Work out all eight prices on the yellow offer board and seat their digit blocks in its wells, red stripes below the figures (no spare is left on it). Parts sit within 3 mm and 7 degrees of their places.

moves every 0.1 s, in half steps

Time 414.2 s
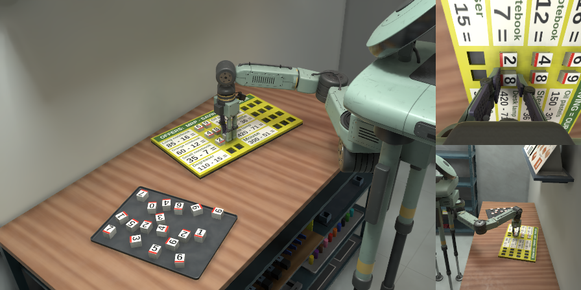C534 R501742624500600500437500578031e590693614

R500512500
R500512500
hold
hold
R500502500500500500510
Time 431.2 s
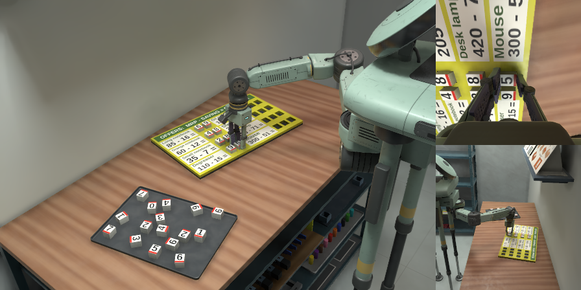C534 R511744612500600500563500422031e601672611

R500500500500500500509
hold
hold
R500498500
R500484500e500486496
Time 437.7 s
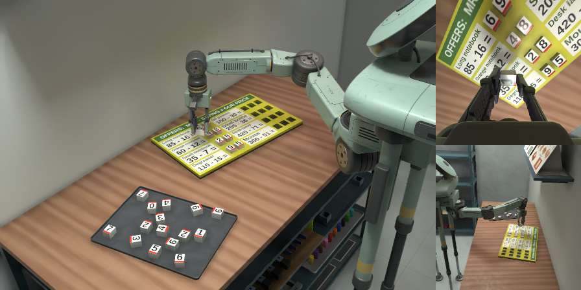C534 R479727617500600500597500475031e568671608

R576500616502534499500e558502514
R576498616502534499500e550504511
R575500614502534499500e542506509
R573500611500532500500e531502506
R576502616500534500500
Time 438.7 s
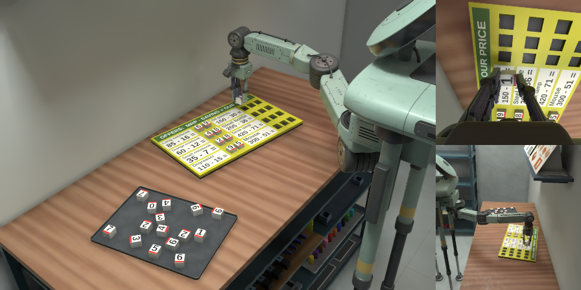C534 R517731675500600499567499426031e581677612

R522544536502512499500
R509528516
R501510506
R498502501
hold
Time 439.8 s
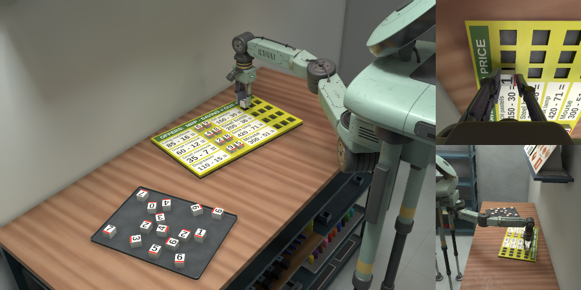C534 R520739679500600500563500422031e580681612

R500512500
R498510501
R498512501
R500512500
R500512500
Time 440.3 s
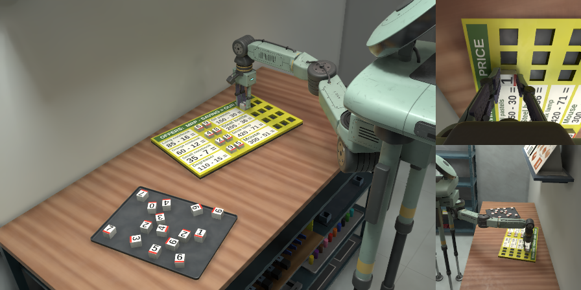C534 R520741679500600500563500422031e581683613

R500512500
R499510498
hold
hold
hold
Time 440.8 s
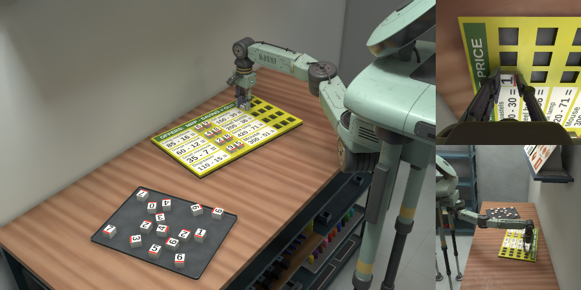C534 R520743679500600500563501422031e581684613

R501500502498500501510
R501500502500500500509
R500500500500500500500
hold
R500492500
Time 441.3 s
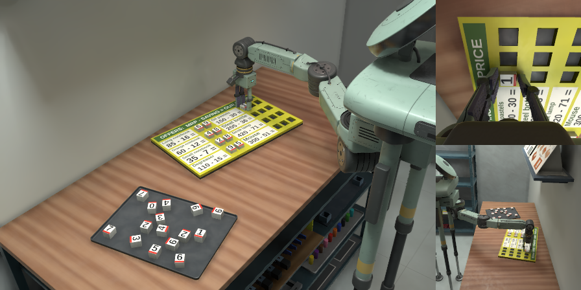C534 R520743679500600500563500422040e581684613

R500476500
R496458493500496500500
R489446481500492500500
R479448459500486500500e513462495
R468458433500476500500
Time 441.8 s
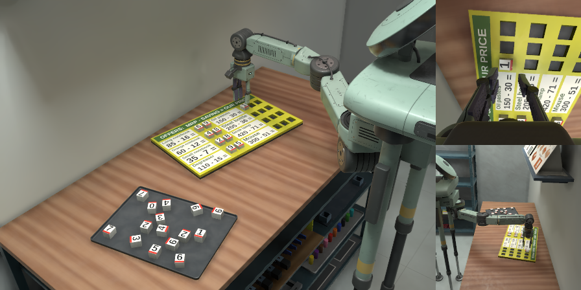C534 R517732673499600500569501427040e582678612

R455470406500468500500
R445482389500460500500
R441490382499458498500e509480495
R438496376497456499500e495484496
R439500378497456499500e486490496
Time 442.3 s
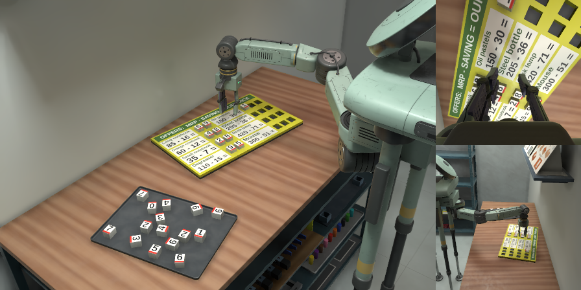C534 R502728644500600501590500457040e587672611

R440500380498456501500e480494497
R439500378498456501500e469496497
R439500378498456501500e459498495
R439500381497456499500e452498492
R440500380500458500500e444498490
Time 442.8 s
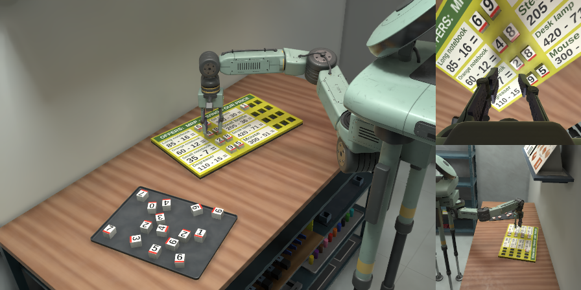C534 R486728612500600500600500496040e578671610

R440500380500458500500e440500487
R438500376498456501500e431502483
R439500378497456499500e427502479
R441502382500456500500e424502474
R440500380500456500500e418504468
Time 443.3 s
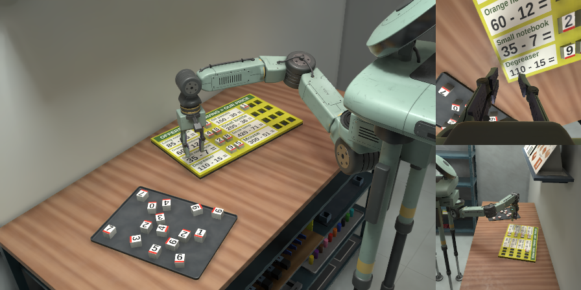C534 R470729580500600501594500535040e560671604

R439500378498456501500e417506461
R439500378498458501500e416506455
R441500382500458500500e416506448
R439500378500456500500e413506438
R440500380500456500500e417508432
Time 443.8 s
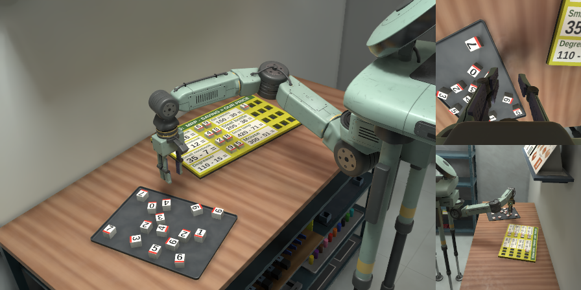C534 R456728551501600500575499566040e536672591

R439502378499456503500e417510425
R439508378499456503500e423512419
R444518382498458501500e427518414
R450528397500464500500e439522419
R461538421501472502500
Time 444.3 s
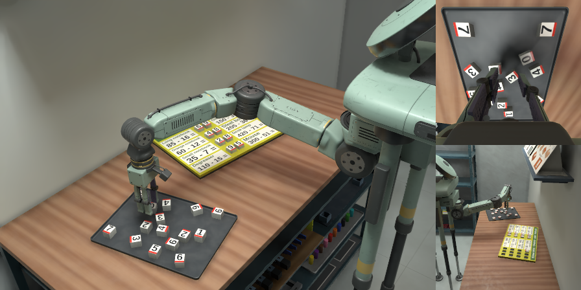C534 R441732520501600500545499589040e516676569

R474546448499482503500
R484540472499490503500
R492520490
hold
hold
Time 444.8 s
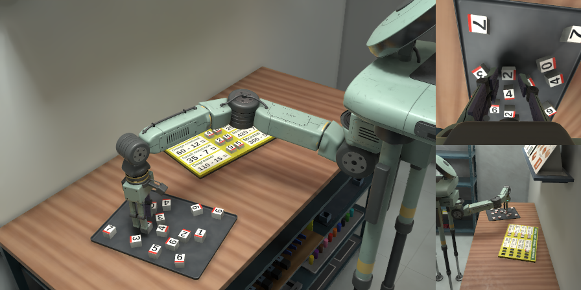C534 R437739513500600500537500593040e512681563

hold
hold
R501510502
R501522502
R500528500
R499524498
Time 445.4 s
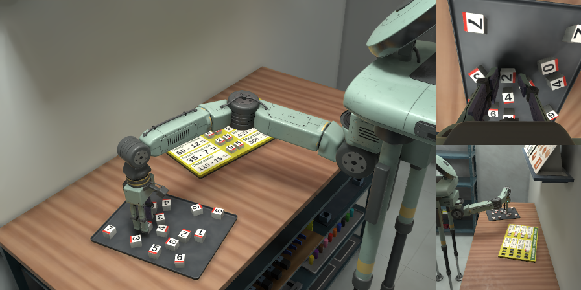C534 R437743513500600500537500593040e512683564

R502516499
R500510500500500500485
hold
hold
hold
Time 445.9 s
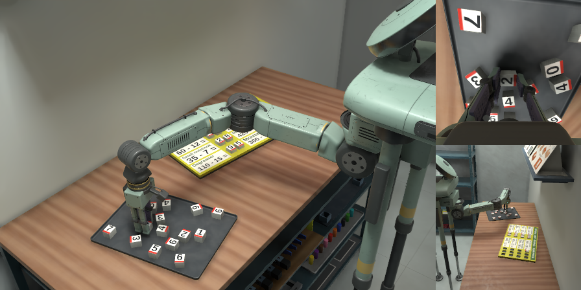C534 R437745513500600500537500593032e512684564

hold
hold
R500496500500500500493
R500480500500500500504e501484497
R501462502e503474498
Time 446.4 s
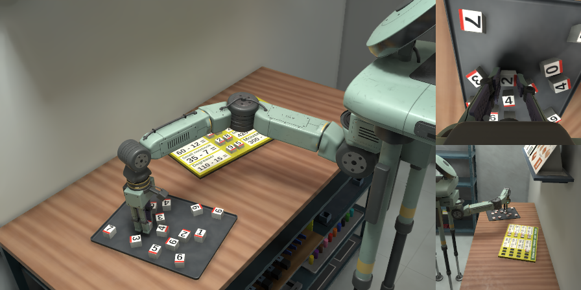C534 R437744513500600500537500593031e512683564

R507442512500504500500e507468505
R516434530500510500500e520466523
R530440559499520498500e535466547
R544456583499528498500e552472569
R554472605499536498500e564480583
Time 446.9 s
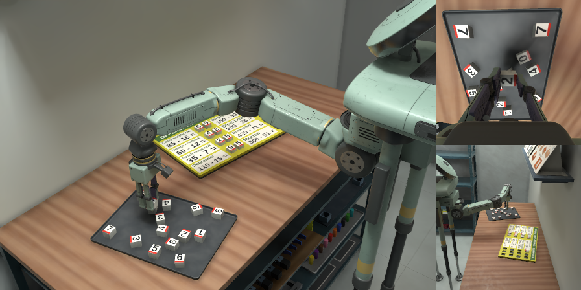C534 R443729524499600500549500587031e519674573

R561484617499542498500e576486588
R566494628499544498500e585490588
R567498630502544499500e590490580
R566500628502544499500e592490570
R565500626499544498500e593490561
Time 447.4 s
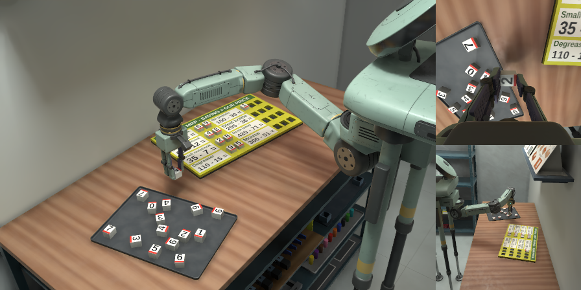C534 R460727557499600500578500562031e542671595

R564502624499544498500e591496553
R565500626501544497500e589500545
R566500628502544499500e589496537
R564500624500544500500e585496530
R565500626500544500500e583498525
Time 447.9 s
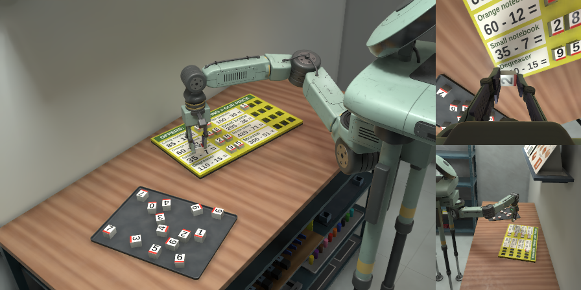C534 R477727590500600500597500526031e566670607

R564500624500544500500e574500518
R564502624502544499500e567500513
R566500628502544499500e563502511
R564500624500542500500e552502508
R564500624500542500500e544502505
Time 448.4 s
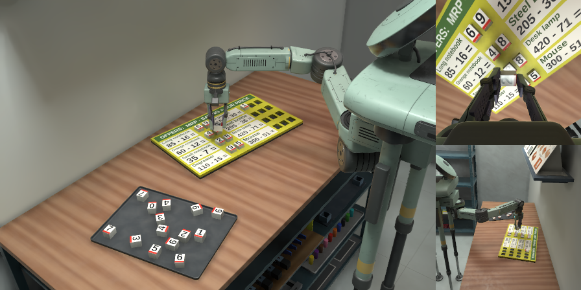C534 R494727623499600500599501487031e584671610

R565500626502544499500e536504503
R564500624502544499500e524506503
R566500628502544499500e515508503
R564500624502542499500e504508503
R564504624502542499500e492512502
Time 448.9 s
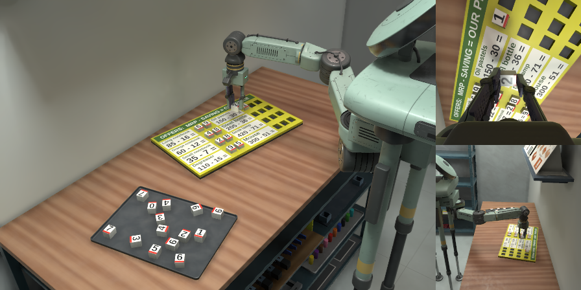C534 R510727653500600499588500452031e590673611

R564512624502544499500e479518503
R556522613503540501500e469524506
R548532599503534501500e463528502
R533542571502524499500
R519544542503514498500
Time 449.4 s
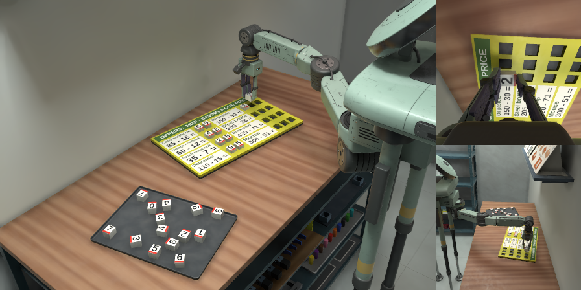C534 R526733683499600499565499424031e581680612

R506530519
hold
R498500501500500500500
hold
hold
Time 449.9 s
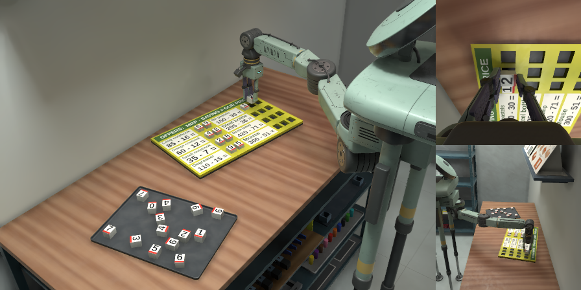C534 R527737685500600500563500422031e580682612

hold
R499504498
R499508498
R500512500
R498512501
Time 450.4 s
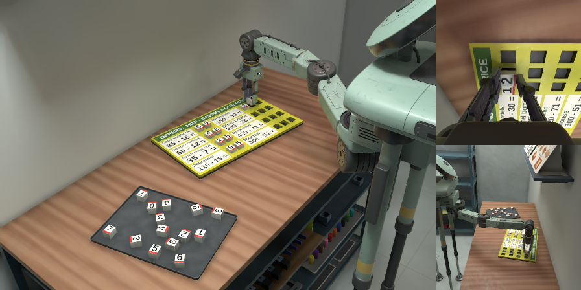C534 R527739685500600500563500422031e580683612

R498512501
R500510500
R500510500
R500510500
R500508500
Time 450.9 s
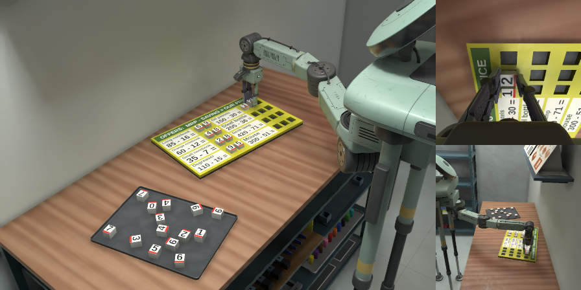C534 R527742685500600500563500422031e580684613

R500508500
R500508500
R500510500
hold
hold
hold
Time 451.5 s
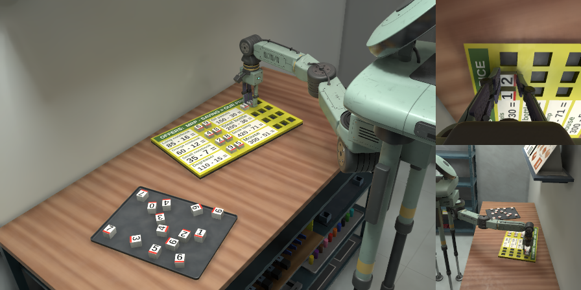C534 R527744685500600500563500422031e581685613

R500500500500498500510
R500500500500498500509
hold
hold
hold
hold
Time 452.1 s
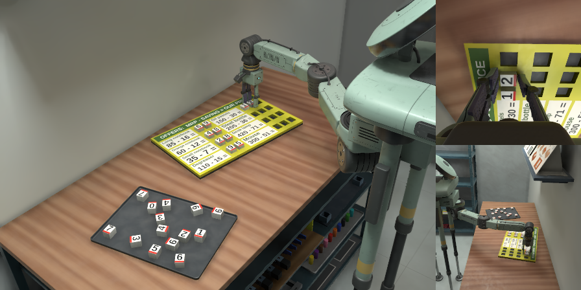C534 R527744685500600500563500423040e581685613

R500492500
R500476500
R496458493500498500500
R489444481500492500500
R475446459500482500500e519464497
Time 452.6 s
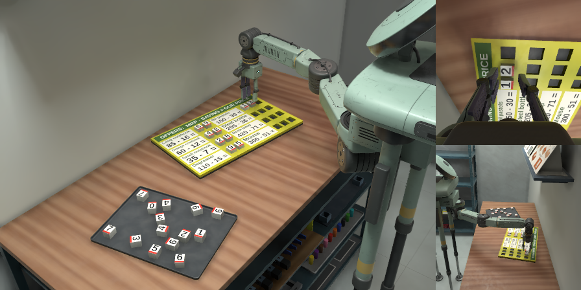C534 R526736684500600500565500424040e581682612

R460458433500470500500e530462497
R448472410500458500500e535468497
R438482393500450500500e528476496
R433490384501446497500e516486496
R429496377501444497500e503488496
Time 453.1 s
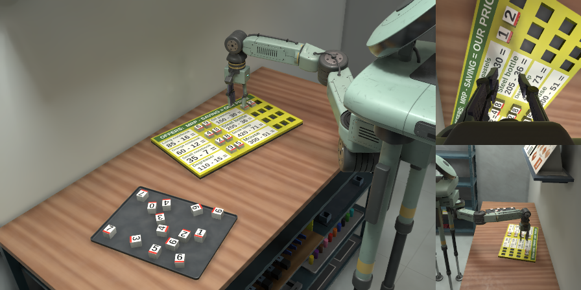C534 R510728657501600502591500459040e588674611

R430500379500444500500e492490498
R431502380498444501500e480494497
R431500380500446500500e473496497
R429500379500446500500e461498496
R431500380500446500500e453498494
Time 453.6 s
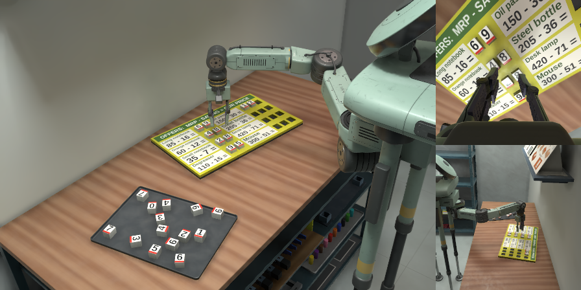C534 R492729625500600503600500508040e583672611

R431502380500444500500e445500492
R431500380500444500500e440504490
R430500381500444500500e432500485
R431500380501446502500e430500481
R430500379501444502500e423504476
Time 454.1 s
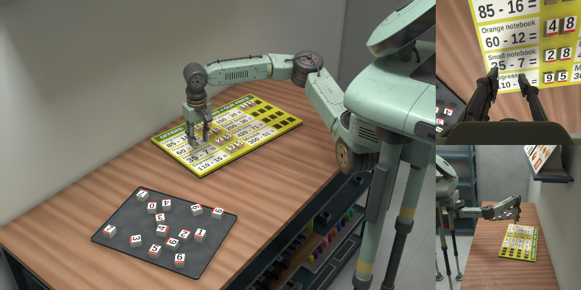C534 R474729593498600504583500555040e566671607

R432500382501446502500e421508473
R432500382500446500500e416504464
R430500379499444503500e416508460
R431500380499444503500e414506452
R431502380499446503500e415510446
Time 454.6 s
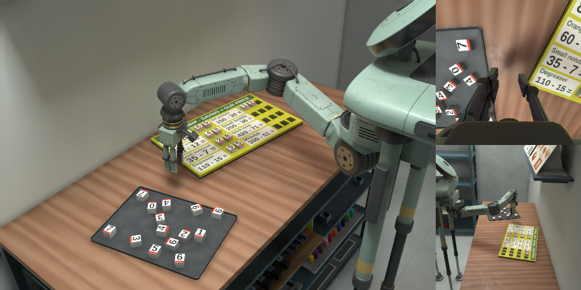C534 R456729562495600503546500589040e544673597

R432508382501446502500e416514439
R435518387501448502500e422520438
R442528400499454503500e430522440
R455536422499464503500e449524453
R469544448499476503500e467526470
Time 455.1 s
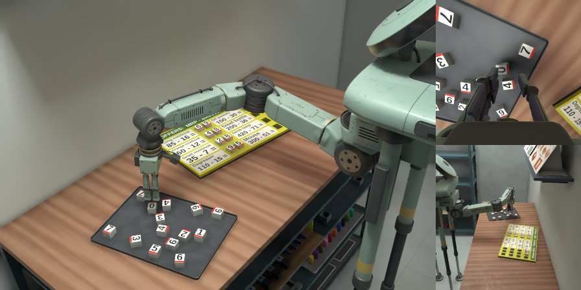C534 R442734537494600501509500600040e524678581

R484536475499486503500
R495520491
R500504500
hold
hold
R498510501
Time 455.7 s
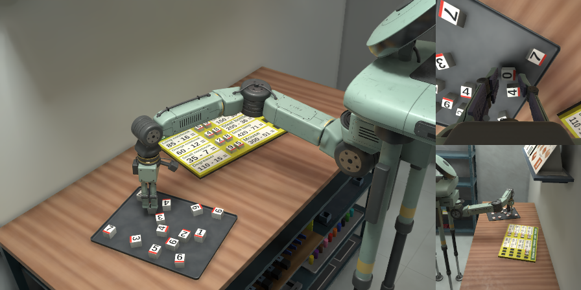C534 R440739534493600500503500600040e522681580

R498520501500502500500
R500524500
R500522500
R500516500
R500510500500500500485
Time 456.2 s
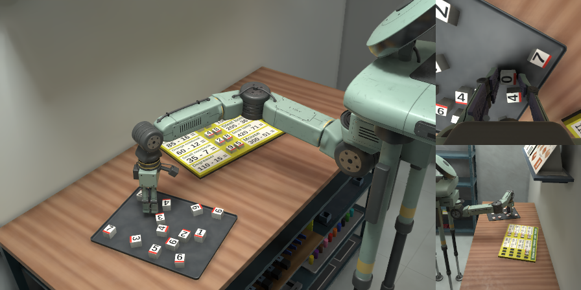C534 R440744534493600500504500600040e522684580

R500504500
R500502500
hold
hold
hold
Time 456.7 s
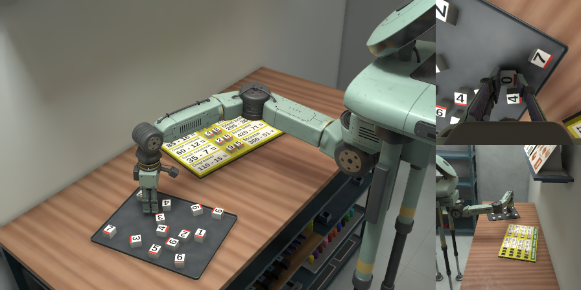C534 R440745534493600500504500600031e522684580

R500498500500500500493
R500482500500500500504
R501460502
R507442512500504500500e512466505
R517436527500512500500e522460515
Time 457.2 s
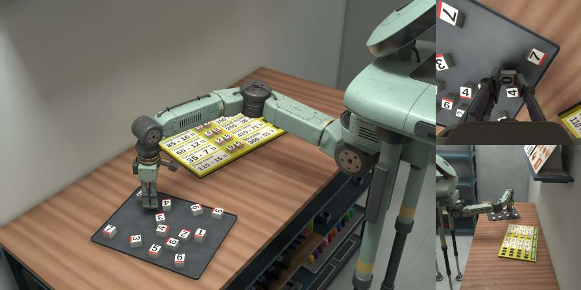C534 R440738535493600500505500600031e523680580

R532442553500524500500e539464533
R546458575499534498500e554472548
R559474598499542498500e571480561
R564484607499548498500e578486562
R567492614500552500500e584488561
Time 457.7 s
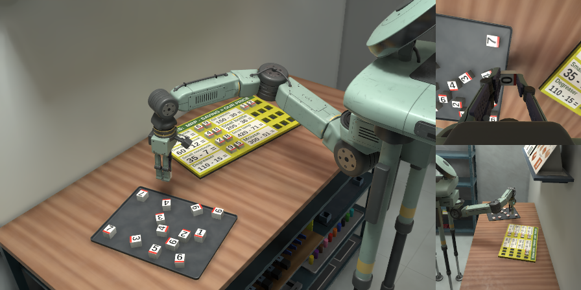C534 R451728552493600502531500595031e538673593

R569498617502552499500e587490554
R569502617501550497500e585492547
R571502616499552498500e587494541
R570500614499552498500e586494535
R567498612500550500500e579494527
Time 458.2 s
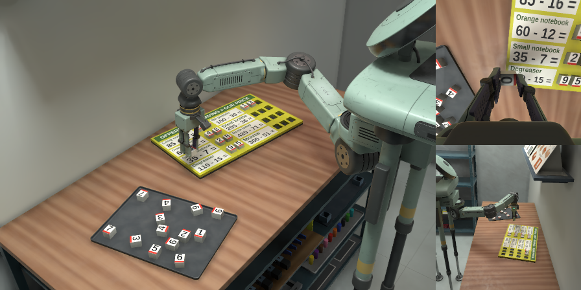C534 R469727583494600505571501570031e562671605

R567500614502550499500e576494522
R568500615502550499500e571496518
R567500614500550500500e567496513
R567500612500550500500e560498510
R567500612502550499500e554498507
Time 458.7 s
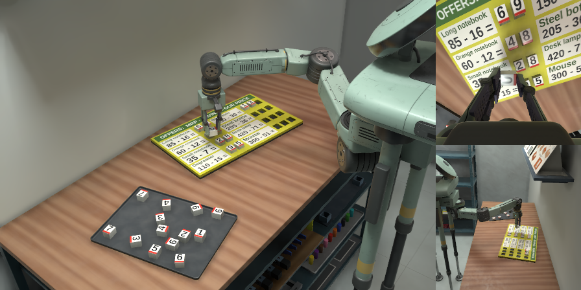C534 R487727613497600506595501531031e581671610

R567500614501550497500e548500503
R568500615500550500500e543502504
R571500616500552500500e536502503
R570500614502552499500e526502502
R568500615502550499500e517508502
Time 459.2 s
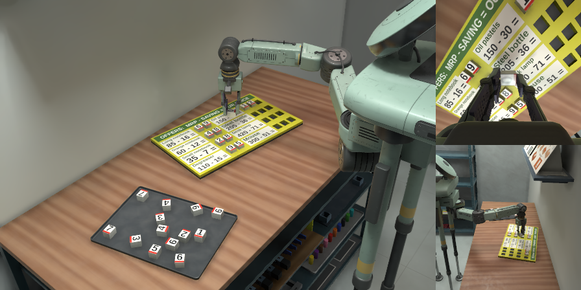C534 R507727646501600506598500480031e591671611

R565500613502548499500e505508502
R567500614502550499500e497508502
R568504615502552499500e483510503
R567512614502550499500e470516503
R560522604502546499500
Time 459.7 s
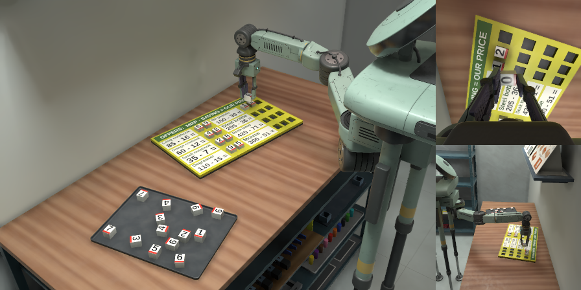C534 R526728676504600504579499438031e588675612

R548532587503538501500
R536540565504528500500
R520542539503516498500
R507526517
R500510504
